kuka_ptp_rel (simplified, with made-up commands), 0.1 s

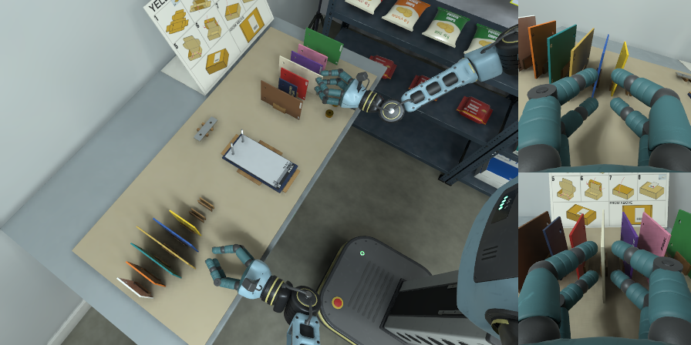R joints 47 64 -93 102 -53 -54 -139, 575 -311 921, 100 -2 -9, -2 -100 -1, 13, tips 19 -14 130, 19 15 131, -19 14 131, -19 -15 131. L joints 63 63 -114 112 -45 -68 -128, 538 281 925, 99 5 -11, 7 -97 24, 13, tips 19 14 131, 19 -15 131, -19 -15 131, -19 14 131. Torso joints 739. Base. Camera 386 323 1674, 23 -34 -91, -84 -54 -1

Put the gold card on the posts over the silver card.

R: GRIP(12.8)
L: PTP_REL {A1 0.42, A2 -0.32, A3 0.08, A4 -2.86, A5 -1.64, A6 2.25, A7 0.37}
L: GRIP(12.7)
